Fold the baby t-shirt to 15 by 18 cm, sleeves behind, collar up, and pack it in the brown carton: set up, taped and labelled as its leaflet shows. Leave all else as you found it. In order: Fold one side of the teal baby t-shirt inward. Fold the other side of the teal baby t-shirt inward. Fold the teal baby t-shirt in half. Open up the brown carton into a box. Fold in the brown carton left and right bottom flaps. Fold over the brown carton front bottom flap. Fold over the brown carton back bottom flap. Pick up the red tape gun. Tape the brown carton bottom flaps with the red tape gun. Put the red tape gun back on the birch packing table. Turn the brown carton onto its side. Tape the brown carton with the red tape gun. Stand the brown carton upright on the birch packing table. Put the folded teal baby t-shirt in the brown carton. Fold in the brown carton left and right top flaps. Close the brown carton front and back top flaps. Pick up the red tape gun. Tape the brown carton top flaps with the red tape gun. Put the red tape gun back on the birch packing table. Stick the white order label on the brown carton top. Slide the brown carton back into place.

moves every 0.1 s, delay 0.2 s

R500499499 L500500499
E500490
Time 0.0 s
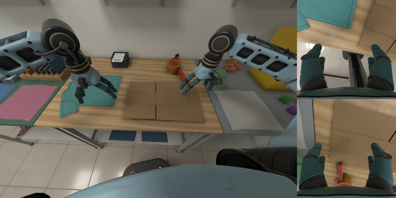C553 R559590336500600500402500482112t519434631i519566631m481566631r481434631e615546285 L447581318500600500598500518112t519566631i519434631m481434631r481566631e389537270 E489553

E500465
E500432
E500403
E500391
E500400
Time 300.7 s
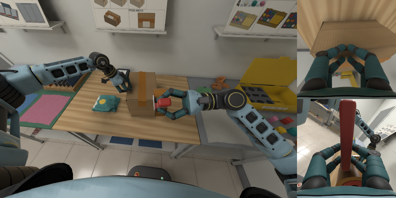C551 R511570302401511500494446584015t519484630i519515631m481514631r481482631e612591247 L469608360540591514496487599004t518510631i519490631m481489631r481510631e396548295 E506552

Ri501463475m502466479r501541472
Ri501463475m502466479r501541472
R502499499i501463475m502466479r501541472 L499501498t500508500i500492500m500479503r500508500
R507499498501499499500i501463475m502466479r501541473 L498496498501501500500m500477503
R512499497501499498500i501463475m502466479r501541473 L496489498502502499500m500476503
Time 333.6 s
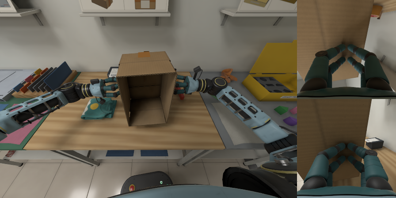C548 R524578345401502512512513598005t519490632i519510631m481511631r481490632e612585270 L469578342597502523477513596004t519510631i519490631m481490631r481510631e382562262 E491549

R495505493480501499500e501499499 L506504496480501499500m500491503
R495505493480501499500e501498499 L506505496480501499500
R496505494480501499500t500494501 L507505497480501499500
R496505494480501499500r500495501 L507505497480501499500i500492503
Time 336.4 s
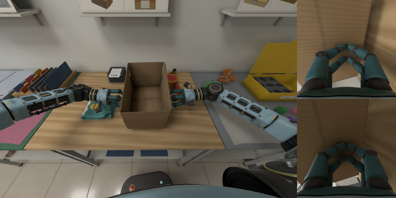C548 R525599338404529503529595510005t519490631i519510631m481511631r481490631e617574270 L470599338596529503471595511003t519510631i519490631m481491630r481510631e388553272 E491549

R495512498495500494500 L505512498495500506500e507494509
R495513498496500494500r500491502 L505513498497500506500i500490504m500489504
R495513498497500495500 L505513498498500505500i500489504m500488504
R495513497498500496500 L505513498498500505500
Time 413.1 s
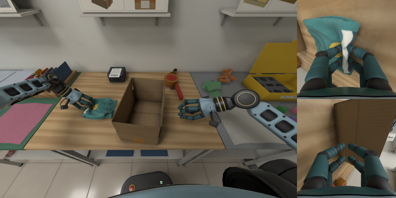C548 R539597317419557515443418510005t519490631i519511631m481511631r481490631e622574243 L411622345548588500412548500002t519506631i519488632m481488632r481507631e388548273 E491549

L505478498500500504500e497492496
L506476498500500505500
L507474499500500505500
L509473498500500505500
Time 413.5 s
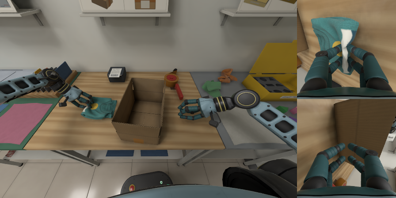C548 R539597317419557515443418510005t519490631i519511631m481511631r481490631e622574243 L412617345545589500411545500002t519506631i519488632m481488632r481507631e387545271 E491549

L511472498500501506500
L513473498500501506500
L514473498500500506500
L515474498500500506500
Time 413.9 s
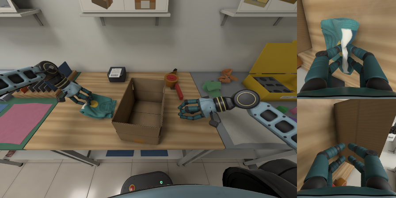C548 R539597317419557515443418510005t519490631i519511631m481511631r481490631e622574243 L414608345539592500408539500002t519506631i519488632m481488632r481507631e387540270 E491549

L515474497500500506500
L515475497500500507500
L516475497500500508500
L517476497500500508500
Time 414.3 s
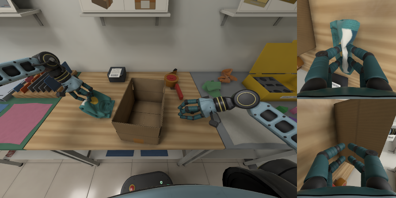C548 R539597317419557515443418510005t519490631i519511631m481511631r481490631e622574243 L419600344533594500406533500002t519506631i519488632m481488632r481507631e388535270 E491549

L517476497500500509500
L518476496500501509500
L517476497500500509500
L517476496501500509500
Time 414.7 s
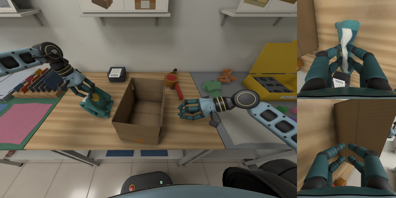C548 R539597317419557515443418510005t519490631i519511631m481511631r481490631e622574243 L424592343524597500403524500002t519506631i519488632m481488632r481507631e390529270 E491549

L516476496502500510500
L514476496503500510500
L512478496504500509500
L510480496504500507500
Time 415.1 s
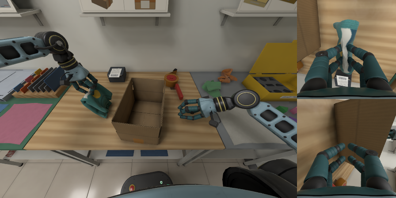C548 R539597317419557515443418510005t519490631i519511631m481511631r481490631e622574243 L429585343514599501401514500002t519506631i519488632m481488632r481507631e394524271 E491549

L508482496504500506500
L507485496504500506500
L506488497503500505500
L504492498
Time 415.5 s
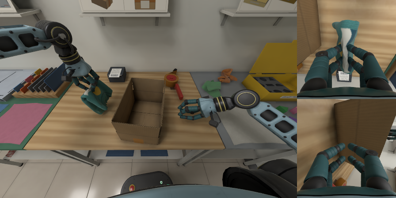C548 R539597317419557515444418510005t519490631i519511631m481511631r481490631e622574243 L432578342505600506400505501002t519506631i519489632m481488632r481507631e396519270 E491549

hold
hold
hold
hold
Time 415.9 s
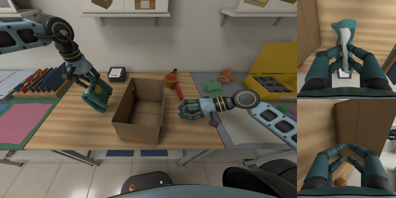C548 R539597317419557515444418510005t519490631i519511631m481511631r481490631e622574243 L434575342500600508400500501002t519506631i519489632m481488632r481507631e398517269 E491549

hold
L499499499
hold
hold
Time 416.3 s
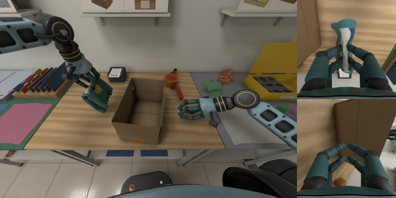C548 R539597317419557515443418510005t519490631i519511631m481511631r481490631e622574243 L434575341500600508400500501002t519506631i519489632m481488632r481507631e398517269 E491549

hold
hold
hold
hold
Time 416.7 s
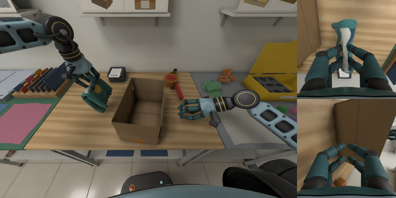C548 R539597317419557515444418510005t519490631i519511631m481511631r481490631e622574243 L434575342500600508400500501002t519506631i519489632m481488632r481507631e398517269 E491549

hold
hold
hold
hold
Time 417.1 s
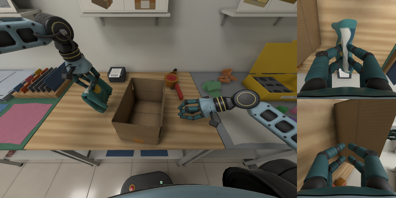C548 R539597317419557515444418510005t519490631i519511631m481511631r481490631e622574243 L434575342500600508400500501002t519506631i519489632m481488632r481507631e398517269 E491549

hold
hold
hold
hold
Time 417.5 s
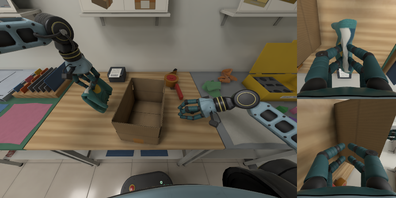C548 R539597317419557515444418510005t519490631i519511631m481511631r481490631e622574243 L434575342500600508400500501002t519506631i519489632m481488632r481507631e398517269 E491549

hold
R500498499 L499497498e502495499
R500493499e500492501 L499492498e502490499
R500485499e500485501 L500485498e502483499
R500476498e500477502 L500476499501499501500e501477500
